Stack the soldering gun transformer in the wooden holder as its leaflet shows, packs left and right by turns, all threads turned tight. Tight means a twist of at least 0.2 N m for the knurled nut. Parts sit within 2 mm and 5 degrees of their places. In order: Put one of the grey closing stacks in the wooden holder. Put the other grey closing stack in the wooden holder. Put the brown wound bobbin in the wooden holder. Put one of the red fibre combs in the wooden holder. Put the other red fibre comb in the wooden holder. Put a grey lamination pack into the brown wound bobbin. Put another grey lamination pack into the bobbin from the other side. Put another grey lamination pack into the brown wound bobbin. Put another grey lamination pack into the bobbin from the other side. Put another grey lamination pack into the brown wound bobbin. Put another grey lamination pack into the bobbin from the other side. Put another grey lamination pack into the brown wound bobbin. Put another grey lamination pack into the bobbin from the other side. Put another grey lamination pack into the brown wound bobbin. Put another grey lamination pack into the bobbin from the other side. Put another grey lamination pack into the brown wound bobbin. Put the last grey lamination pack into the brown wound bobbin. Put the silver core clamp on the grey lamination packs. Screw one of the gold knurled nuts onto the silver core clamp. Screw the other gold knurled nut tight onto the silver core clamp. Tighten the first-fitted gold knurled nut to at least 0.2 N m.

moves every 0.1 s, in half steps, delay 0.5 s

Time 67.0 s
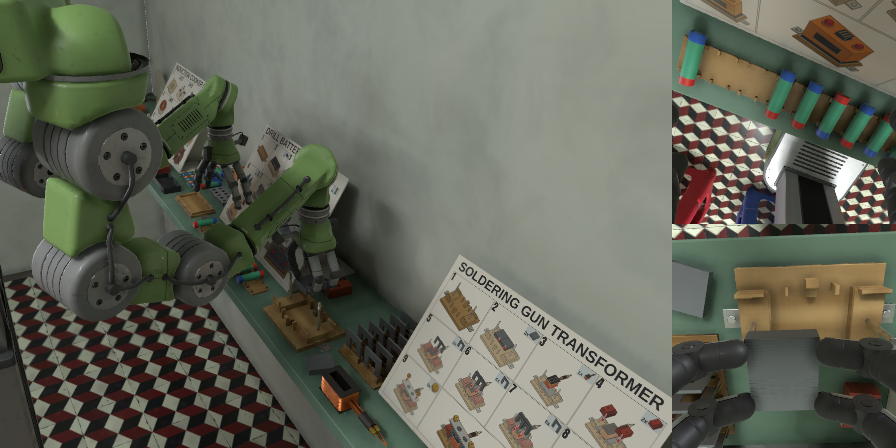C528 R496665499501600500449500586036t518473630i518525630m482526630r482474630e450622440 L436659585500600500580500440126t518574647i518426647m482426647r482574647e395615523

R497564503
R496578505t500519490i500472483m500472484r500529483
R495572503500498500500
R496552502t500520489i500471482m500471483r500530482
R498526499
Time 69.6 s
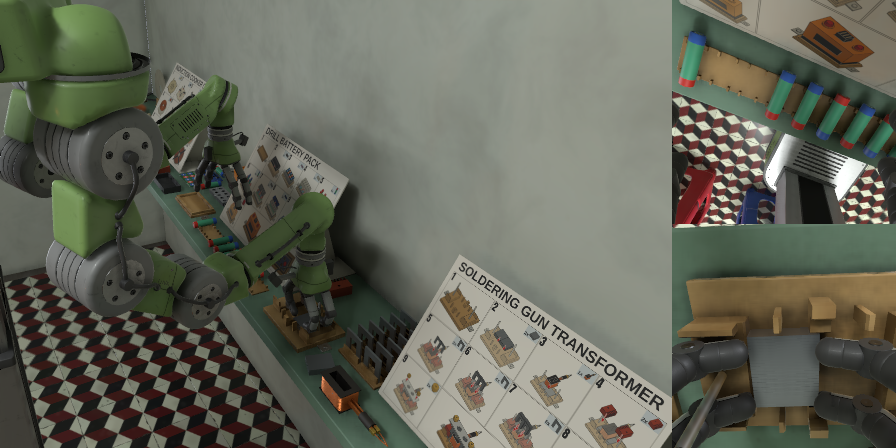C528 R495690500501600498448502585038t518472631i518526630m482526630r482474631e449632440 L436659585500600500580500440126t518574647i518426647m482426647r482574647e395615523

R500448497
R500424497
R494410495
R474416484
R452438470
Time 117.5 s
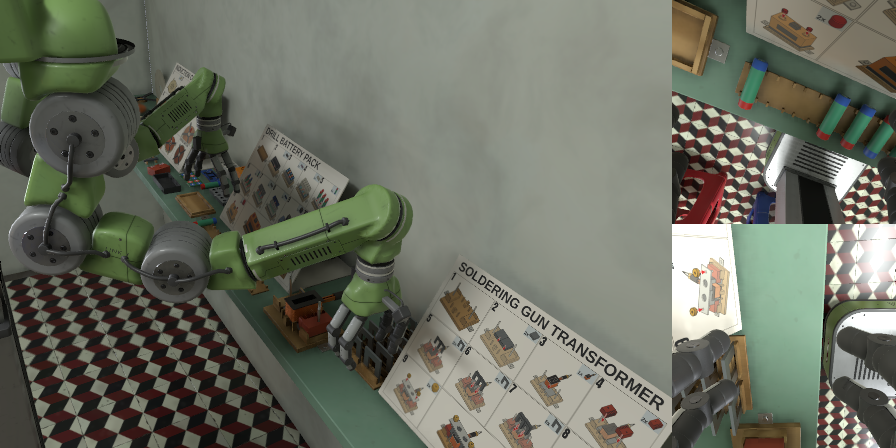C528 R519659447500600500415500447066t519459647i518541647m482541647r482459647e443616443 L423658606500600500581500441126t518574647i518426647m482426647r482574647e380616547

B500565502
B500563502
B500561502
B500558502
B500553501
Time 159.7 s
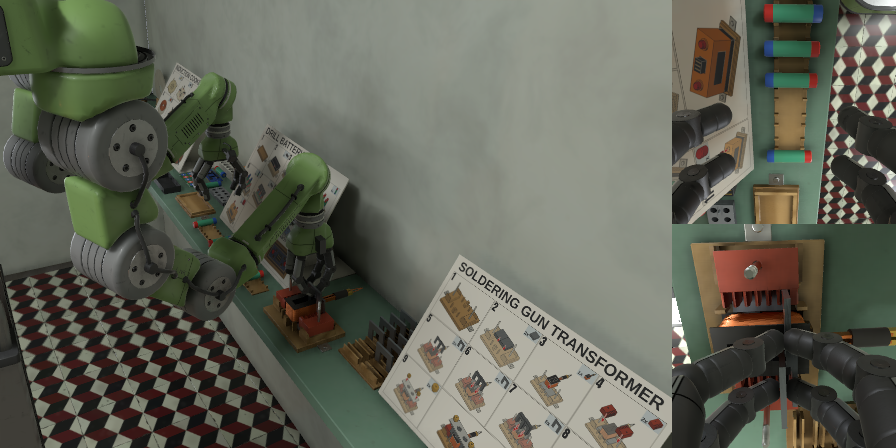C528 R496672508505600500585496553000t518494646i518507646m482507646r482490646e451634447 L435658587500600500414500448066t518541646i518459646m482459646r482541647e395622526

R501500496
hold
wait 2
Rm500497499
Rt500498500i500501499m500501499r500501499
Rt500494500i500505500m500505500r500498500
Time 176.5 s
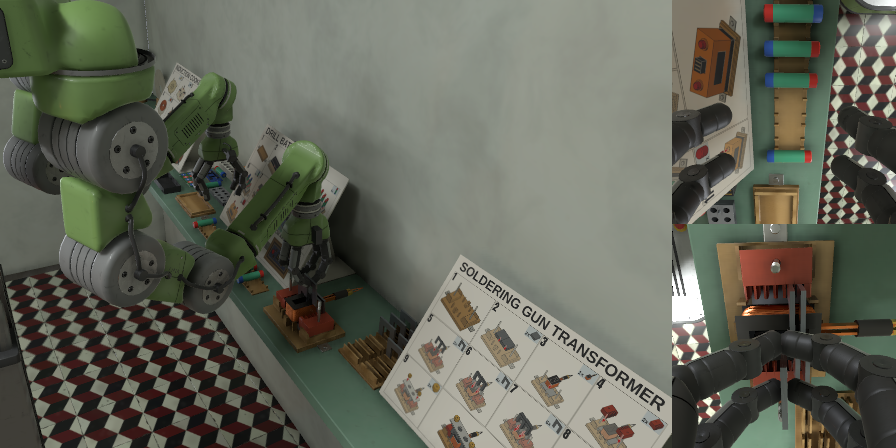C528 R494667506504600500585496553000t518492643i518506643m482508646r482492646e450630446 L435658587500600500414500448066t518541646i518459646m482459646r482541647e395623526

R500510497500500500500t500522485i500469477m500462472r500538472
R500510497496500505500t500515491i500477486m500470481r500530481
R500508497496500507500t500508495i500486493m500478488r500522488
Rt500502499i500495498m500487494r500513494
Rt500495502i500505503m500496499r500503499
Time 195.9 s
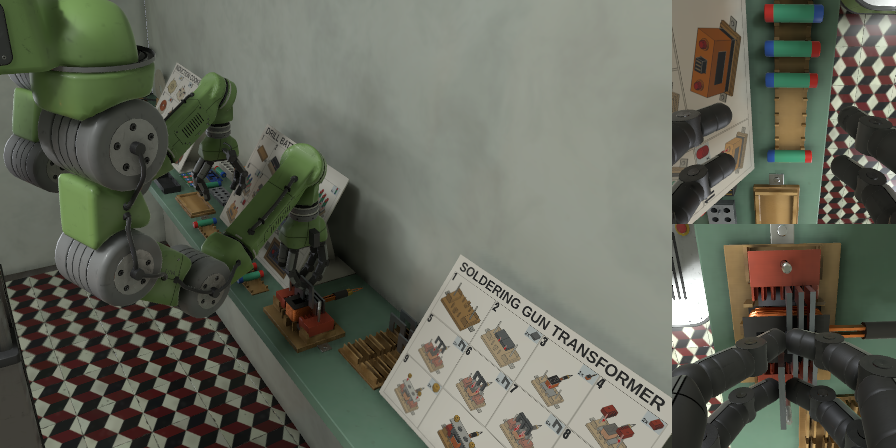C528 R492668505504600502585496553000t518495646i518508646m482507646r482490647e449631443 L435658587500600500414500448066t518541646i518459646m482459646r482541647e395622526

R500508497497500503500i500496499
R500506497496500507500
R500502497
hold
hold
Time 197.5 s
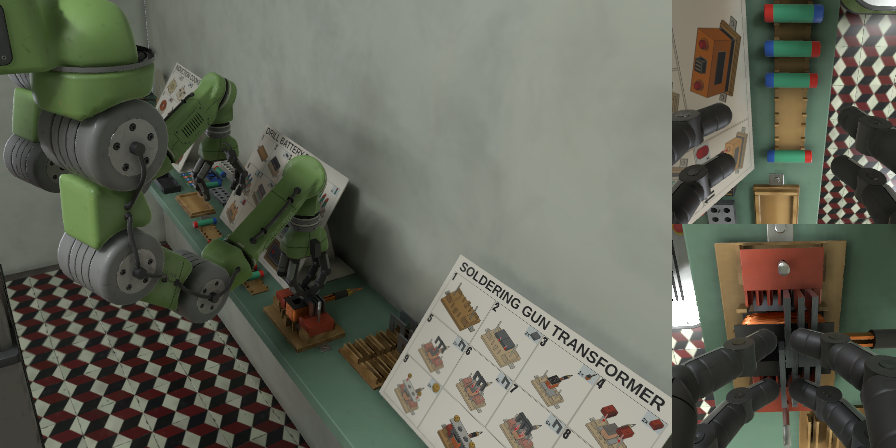C528 R493672505502600502585497553010t518487647i518513647m482512646r482488647e449633443 L435658587500600500414500448066t518541646i518459646m482459646r482541647e395622526

R569460451496502486500
R585476444496504483500
R591490441496504480500
R592498440496502480500
R589500440496502480500
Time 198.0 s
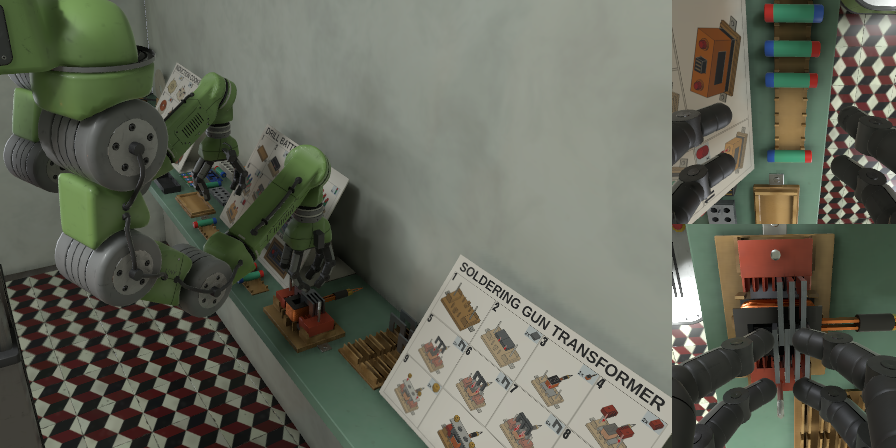C528 R497664502506600501584495553010t518487647i518513647m482513646r482487647e450629443 L435658587500600500414500448066t518541646i518459646m482459646r482541647e395622526

R589502440494502479500
R590508443496502478500
R585524444497502479500
R576542449497502482500
R551554465499502489500
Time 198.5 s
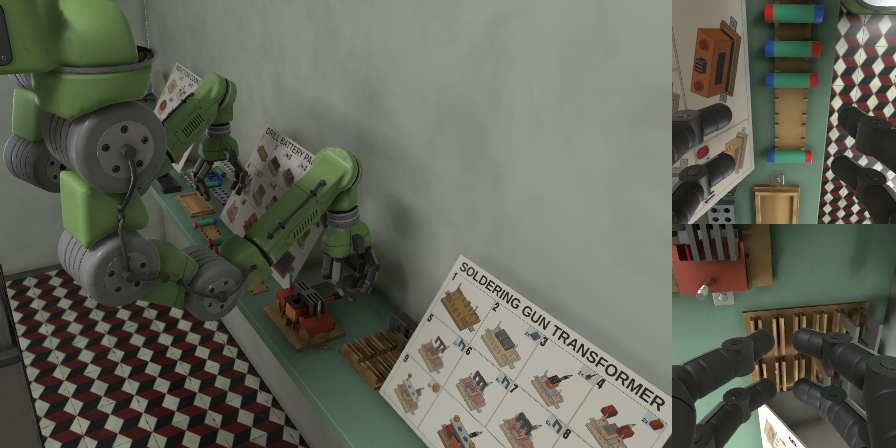C528 R522661487521598498584483551010t518487647i518513647m482513646r482487647e456630440 L435658587500600500414500448066t518541646i518459646m482459646r482541647e395622526

R524558484501502493500
R507538495
hold
hold
hold
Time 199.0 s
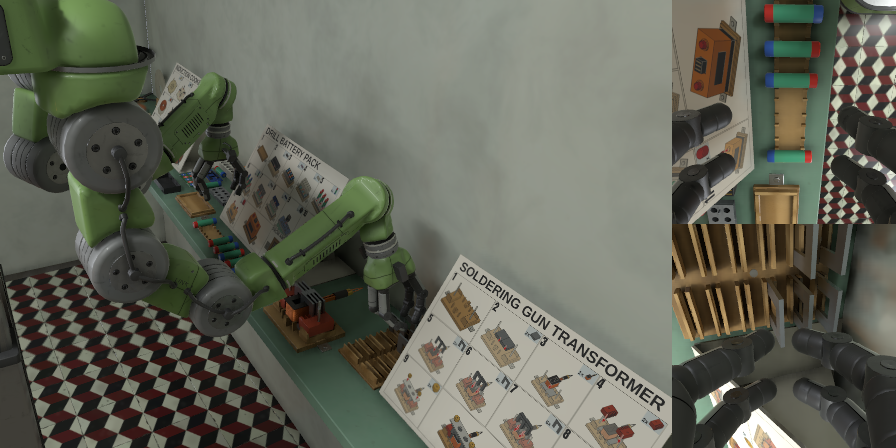C528 R544670474536593494582472551010t518487647i518513647m482513646r482487647e459634437 L435658587500600500414500448066t518541646i518459646m482459646r482541647e395622526

R503514497
R508528494
R507530495
R504524495t500503500i500497500m500498500r500503500
R500514497t500505500i500495500m500496500r500505500
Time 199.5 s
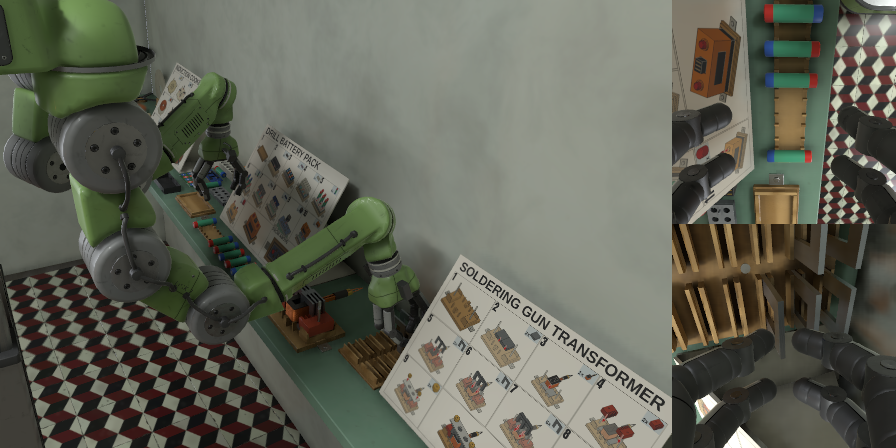C528 R545674473537593494581470550010t518487647i518513647m482513646r482487647e458636436 L435658587500600500414500448066t518541646i518459646m482459646r482541647e395622526

R498504499t500505500i500495500m500496500r500505500
Rt500505500i500495500m500496500r500505500
Rt500500499i500499500m500496500r500505500
Rt500500499m500496500
Rt500502499i500497499m500498500r500501500
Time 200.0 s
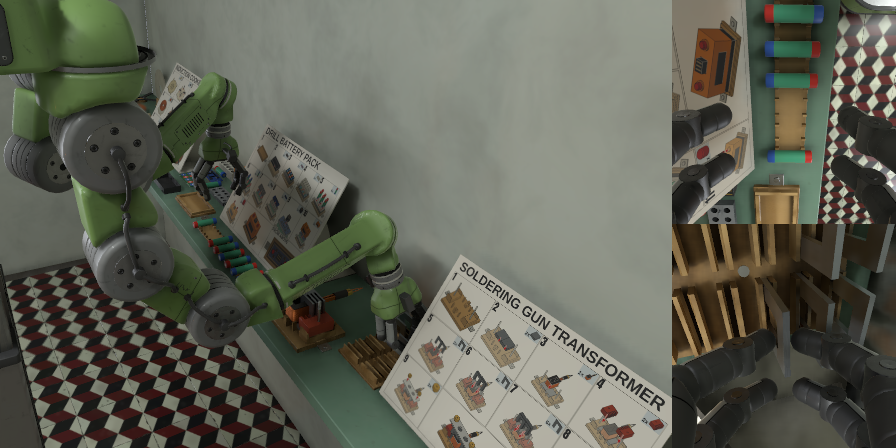C528 R546681472537593494581470550005t518490647i518511647m482512646r482489647e458637436 L435658587500600500414500448066t518541646i518459646m482459646r482541647e395622526

Rt500515494i500480490m500483491r500518490
Rt500526486i500464477m500467478r500533477
R501498498497498503500t500533478i500455464m500459466r500542464
R504494501487498518500t500531478r500541466
R507486504478500534500m500460468
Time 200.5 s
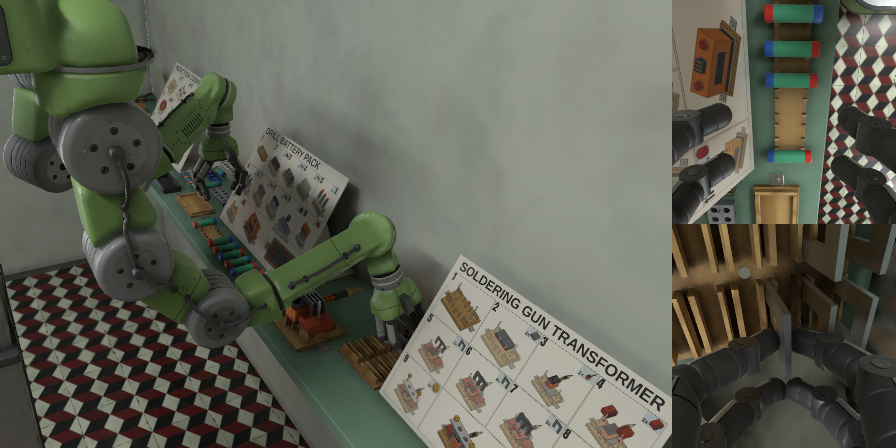C528 R546681473537593494581470550003t518491647i518510647m482508647r482494647e458637436 L435658587500600500414500448066t518541646i518459646m482459646r482541647e395622526

R505480507477502538500t500530479
R502472507480500535500
R493446508487500521500
R482420508
R457418519
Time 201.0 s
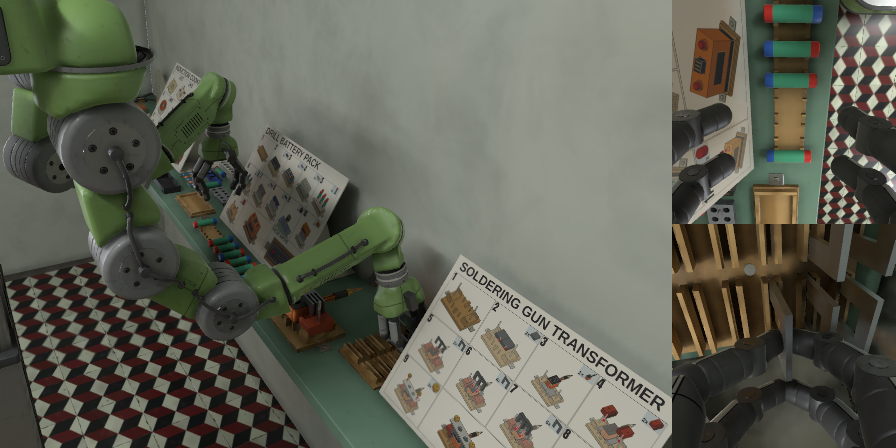C528 R547680473525596486584486553000t518495645i518508647m482505645r482496645e466632441 L435657587500600500414500448066t518541646i518459646m482459646r482541647e395622526

R433428532
R415454543501500498500
R408476550
R406490550500500500500
R403498551501500498500
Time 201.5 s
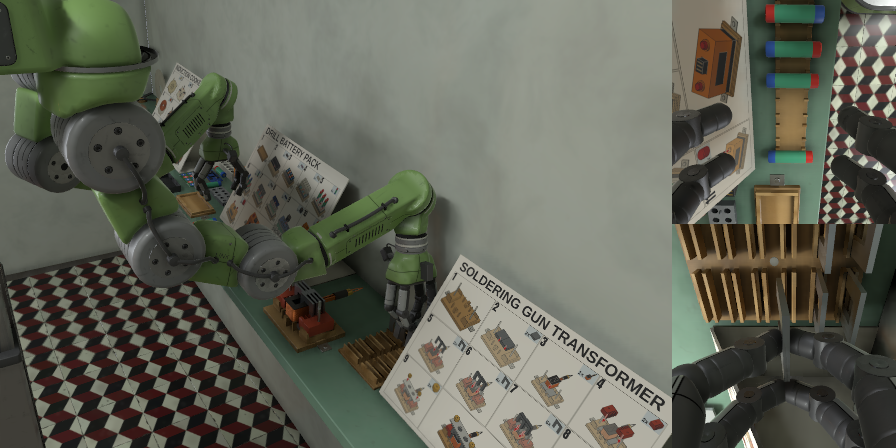C528 R543665476510597477585504553000t519495646i518507646m482505645r482496645e474621448 L435658587500600500414500448066t518541646i518459646m482459646r482541647e395622526

R401500549
R401500549501500498500
R401502549
R405506548
R421512540503500500500
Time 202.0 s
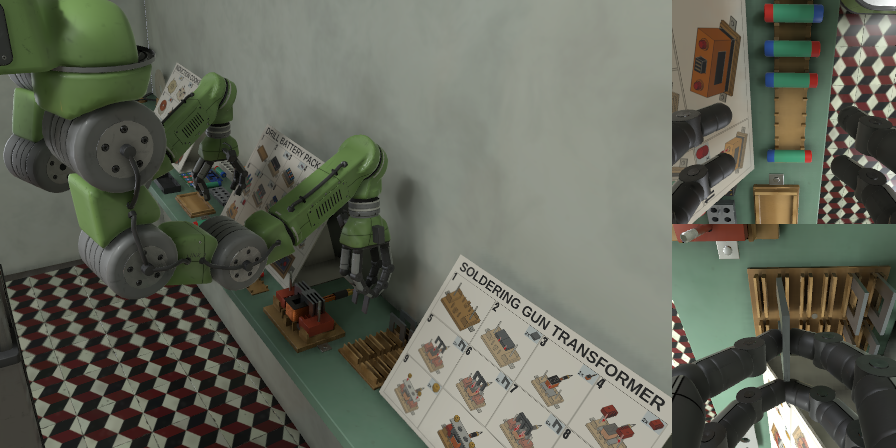C528 R519659489512597478585502553000t519495646i518507646m482505645r482496645e460620449 L435658587500600500414500448066t518541646i518459646m482459646r482541647e395622526

R441518528
R470512513
hold
R500498497
hold
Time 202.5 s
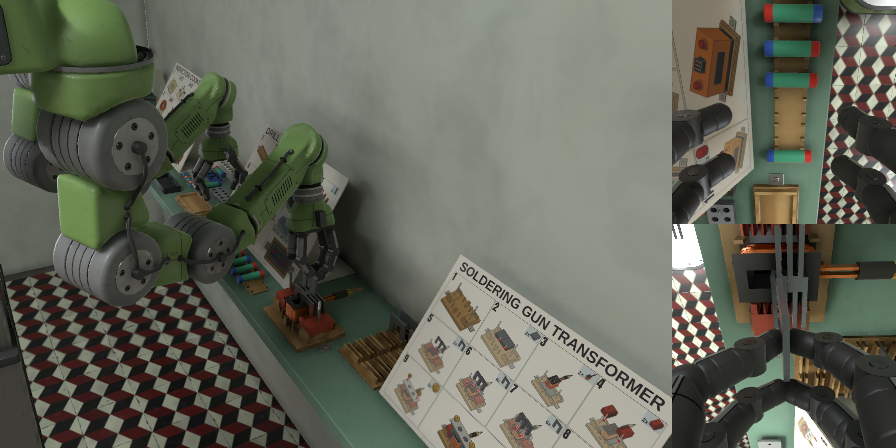C528 R494660502514597479585500553000t519495646i518507646m482505645r482496645e449619450 L435658587500600500414500448066t518541646i518459646m482459646r482541647e395622526

R498500496501500498500
R498510496504500493500e491514489
R495518496509500487500
R497520497508500488500
R501516498504500493500
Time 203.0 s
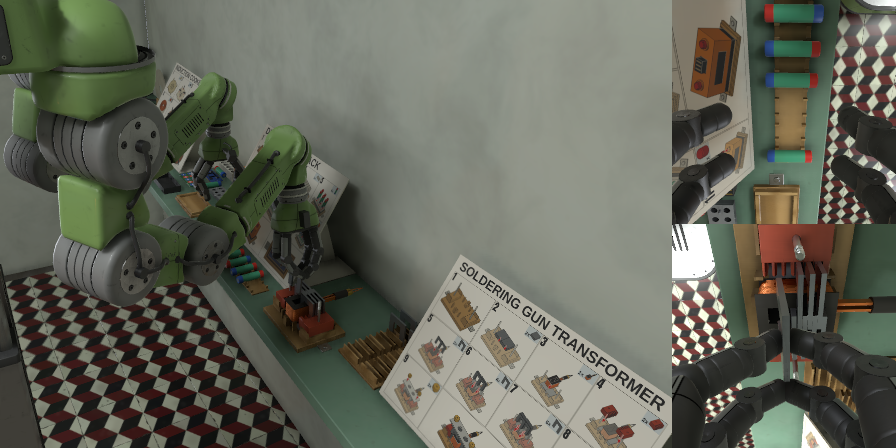C528 R490662504513597479585500553000t519495646i518507646m482505645r482496645e448620450 L435658587500600500414500448066t518541646i518459646m482459646r482541647e395622526

R503514500504500495500
R503514500504500495500
R501514498
R500512497501500498500
R500510497
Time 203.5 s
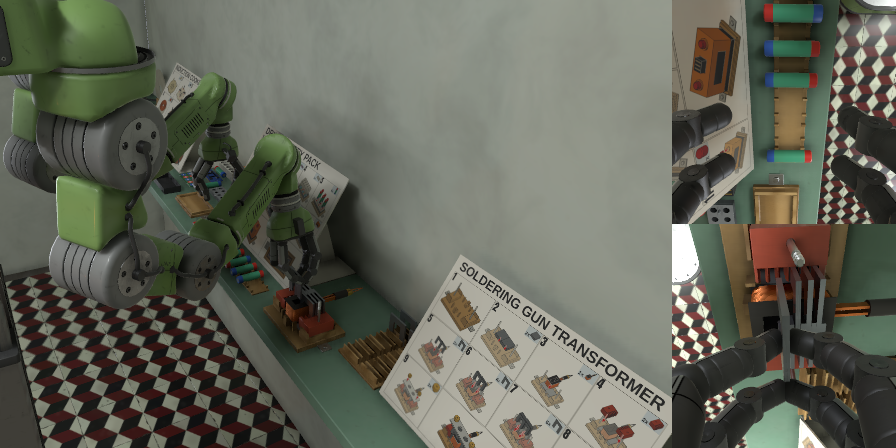C528 R490666504521596484584491553000t519495646i518507646m482505645r482496645e445627447 L435658587500600500414500448066t518541646i518459646m482459646r482541647e395622526

R500512497
R500508497499500502500
R498504499498500506500
hold
hold
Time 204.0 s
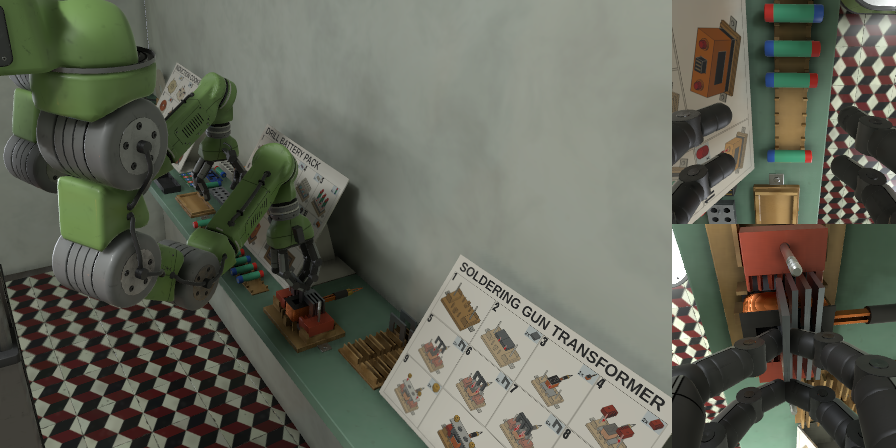C528 R491670504523596485584488553000t519495646i518507646m482505645r482496645e445630446 L435658587500600500414500448066t518541646i518459646m482459646r482541647e395622526

R500498497
hold
Rt500523486i500464476m500468478r500533477
R500500497t500508496i500486494m500488494r500513494
Rt500499500i500500501m500500501r500499500
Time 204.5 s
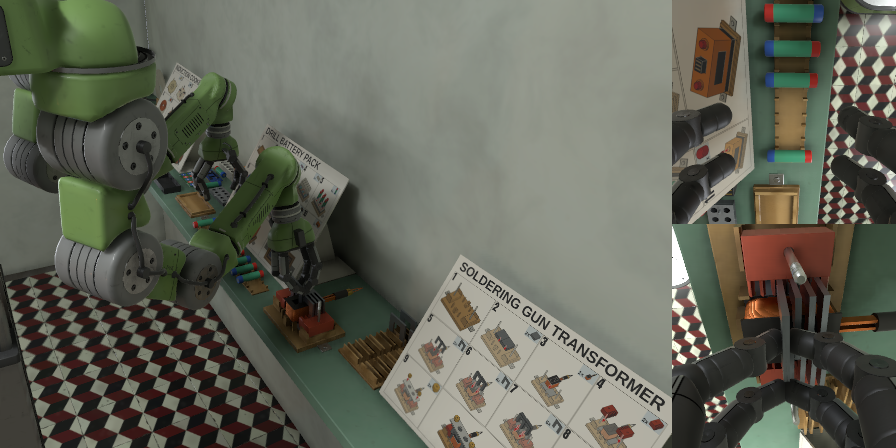C528 R490671505521597484584491553000t519495646i518507646m482505645r482496645e445630447 L435658587500600500414500448066t518541646i518459646m482459646r482541647e395622526

Rt500499500i500501500m500501500
Rt500500499i500502499m500501499r500499499
Rt500499499i500502499m500502499r500499499
Rt500497499i500503499m500502499r500497499
Ri500503500r500498500
Rm500502501r500496501
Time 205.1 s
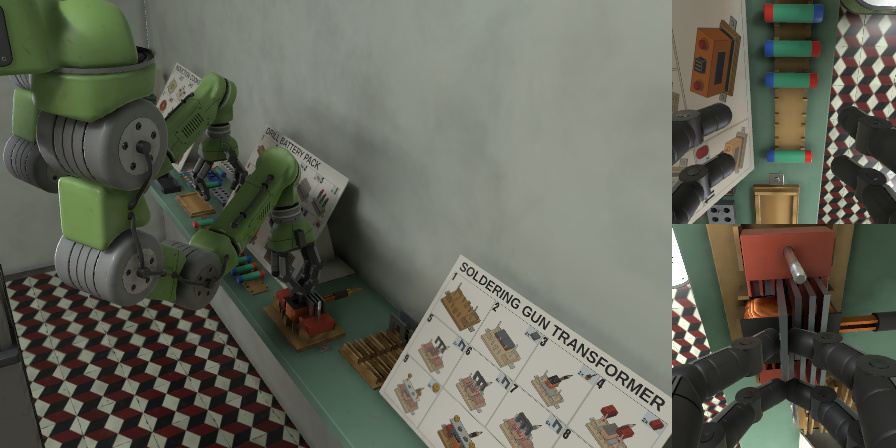C528 R491671505521597484584491553001t519491647i518509647m482507646r482494646e445630447 L435658587500600500414500448066t518541646i518459646m482459646r482541647e395622526

Rt500499501m500503501r500496501
Rt500499501m500503501
Rt500499501r500497501
R507490495m500502501
R519476493503498500500t500499500
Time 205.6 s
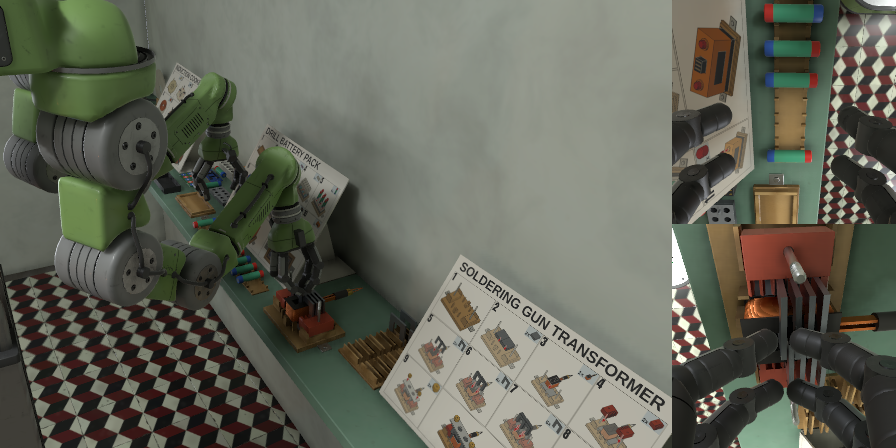C528 R491671505521597484584491553008t519489645i518512646m482510645r482491645e445630447 L435658587500600500414500448066t518541646i518459646m482459646r482541647e395622526

R545474488508498499500
R573484484515498498500
R592494479518498497500
R598496479518498497500e533504489
R598498479520498496500
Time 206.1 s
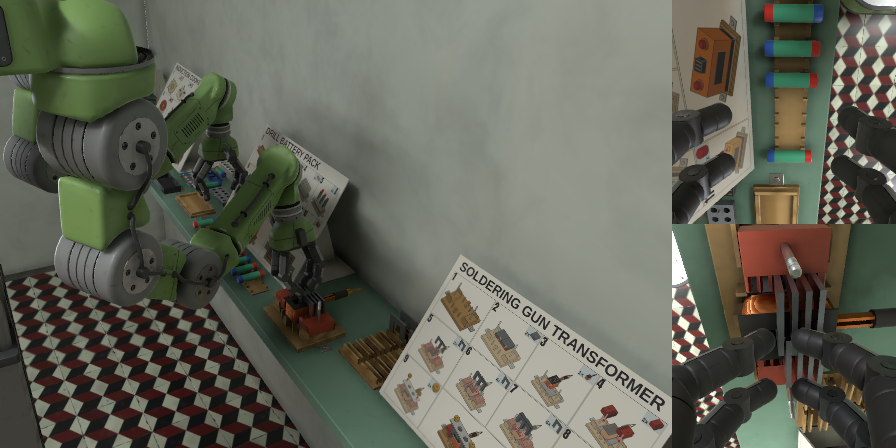C528 R493669504521597485584490553009t519487647i518513646m482513646r482487647e446629447 L435658587500600500414500448066t518541646i518459646m482459646r482541647e395622526

R595500479520498496500
R593508478520498496500
R592518479518498495500
R573530484515498495500
R545540488511498496500
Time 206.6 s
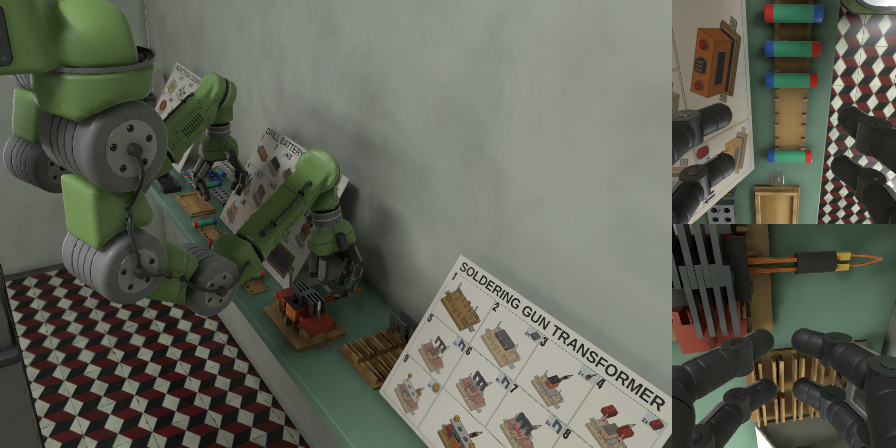C528 R516667500522597500583481552010t519487646i518513646m482513647r482487647e454630445 L435658587500600500414500448066t518541646i518459646m482459646r482541647e395622526

R519534493
hold
R497502500
hold
hold
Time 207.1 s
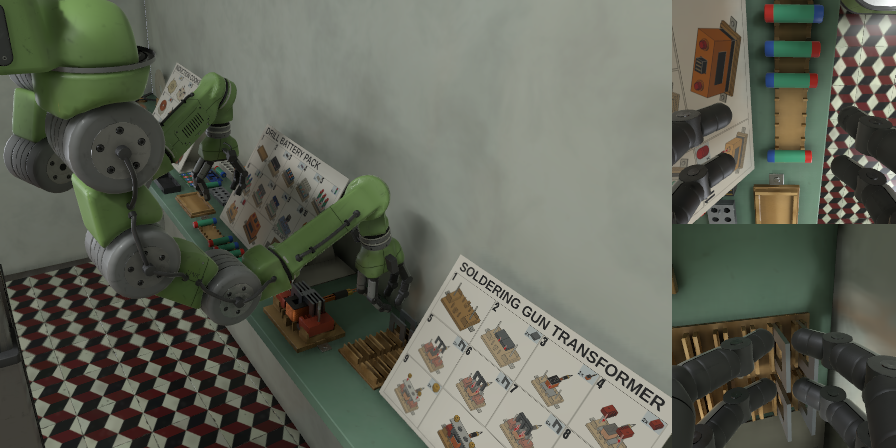C528 R538674497525596515581471550010t519487646i518513646m482513647r482487647e462632442 L435658587500600500414500448066t518541646i518459646m482459646r482541647e395622526

hold
R501514498
R503526500
R503528500
R500524500t500502500i500498500m500497500r500503500
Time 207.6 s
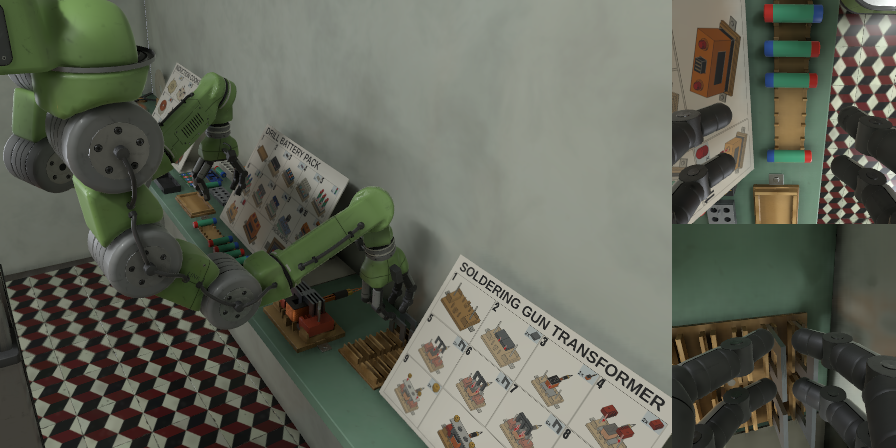C528 R538676497525596515581470550010t519487646i518513646m482513647r482487647e462633442 L435658587500600500414500448066t518541646i518459646m482459646r482541647e395622526

R500514500t500505500i500496500m500495500r500505500
R500504500i500496500m500495500r500505500
Rt500505500i500496500m500495500r500505500
Rt500505500i500495500m500499500r500501500
hold
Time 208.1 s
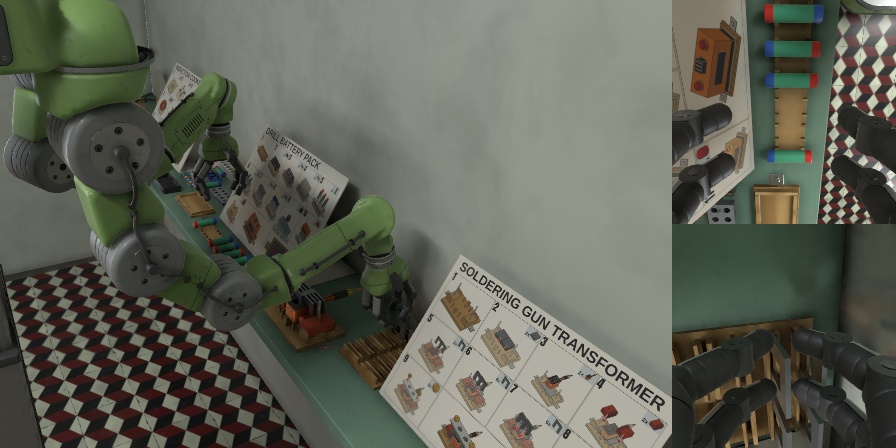C528 R539681497525596515581471550010t519487646i518513646m482513647r482487647e462634442 L435658587500600500414500448066t518541646i518459646m482459646r482541647e395622526

Rt500502499i500496498m500493497r500507497
Rt500505497i500492496m500489495r500511495
Rt500502498i500496497m500493497r500507497
R501498498499500504500
R503494500490500518500i500497499m500494498
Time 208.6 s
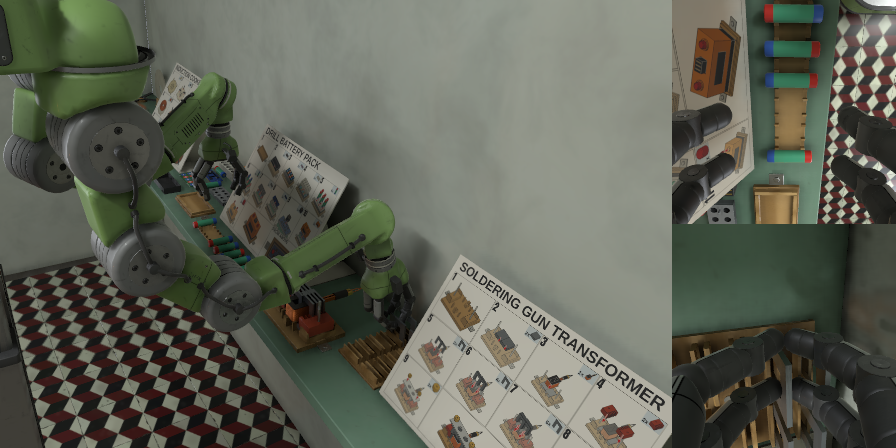C528 R539682497525596515581470550000t519494647i518508647m482510647r482491647e462634442 L435658587500600500414500448066t518541646i518459646m482459646r482541647e395622526

R504488501481500531500i500497499
R506482502477500538500
R506474502478500537500
R502450501486500522500
R493424499
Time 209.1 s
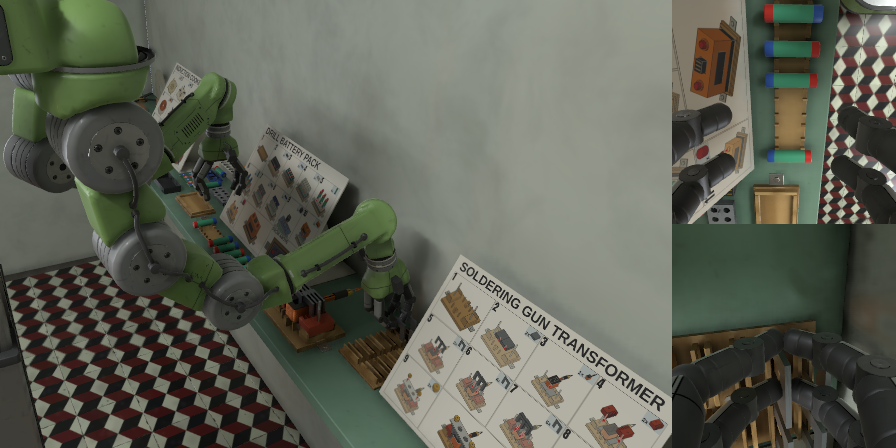C528 R539682497520597512583477551000t519494646i518507646m482508647r482492647e465632444 L435658587500600500414500448066t518541646i518459646m482459646r482541647e395622526

R476408497
R460406500
R438422504501500498500
R418442508
R404466512500500500500
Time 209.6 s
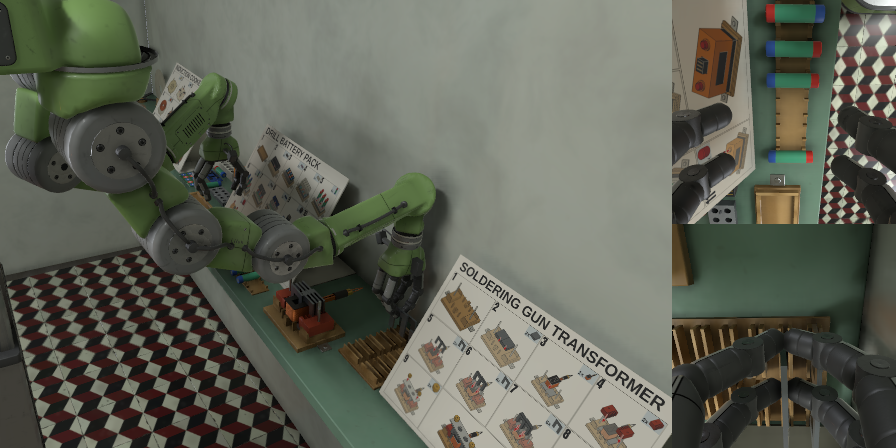C528 R540672498496600497585505553000t519494646i518507646m482508647r482492647e479617454 L435658587500600500414500448066t518541646i518459646m482459646r482541647e395622526

R397484511498500499500
R393496510500500497500
R391504509
R394516509501500498500
R403528508
